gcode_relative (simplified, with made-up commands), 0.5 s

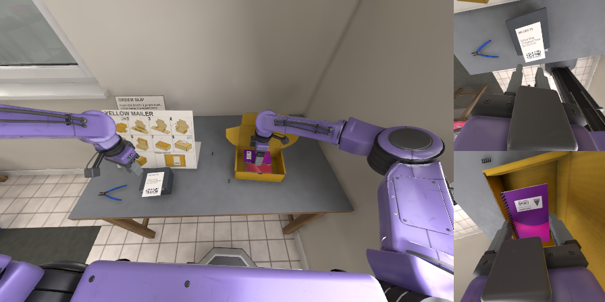R 553 -124 125, 0 0 -100, 100 -6 0, 78. L 397 350 221, 0 0 -100, -29 -96 0, 29. Base. Camera 125 4 694, 62 2 -79, 4 -100 0

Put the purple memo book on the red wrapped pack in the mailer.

T1 G91 G1 X4.8 Y-6.2 Z-59.7 A0.0 B0.0 C0.0 S72.0
